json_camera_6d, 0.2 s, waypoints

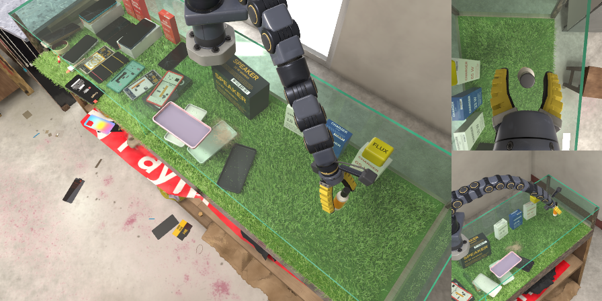R 264 105 774, 43 72 54, -73 63 -27, 55. Camera 1852, -8 -47 -88
{"arm": {"position": [0.264, 0.105, 0.774], "rotation": [0.535, 0.279, -0.797, -0.728, 0.631, -0.268], "gripper": 0.055}}

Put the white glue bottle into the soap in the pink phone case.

{"arm": {"position": [0.264, 0.107, 0.777], "rotation": [0.534, 0.280, -0.798, -0.729, 0.630, -0.267], "gripper": 0.054}}
